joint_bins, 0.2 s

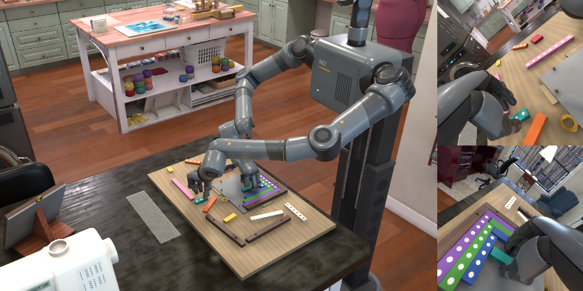R joints 31 50 -56 112 80 -54 -44, 440 -54 42, -1 5 -100, -7 100 5, 24, tips 16 26 124, 25 68 125, 6 67 124, -13 40 66. L joints 62 13 -61 53 89 -52 -47, 627 -87 58, 0 -4 -100, -12 99 -4, 24, tips 16 -26 124, 25 -67 125, 6 -67 124, -13 -40 66. Torso joints 844. Base. Camera 1131 1016 997, -40 -76 -52, -88 48 -2

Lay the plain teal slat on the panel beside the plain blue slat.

118 129 142 120 162 133 93 66 128 128 128 128 128 128 128 128 128 128 128 128 128 127 128 127 128 128 128 64 128 128 128 128 128 128 128 128 128 128 128 128 128 128 128 128
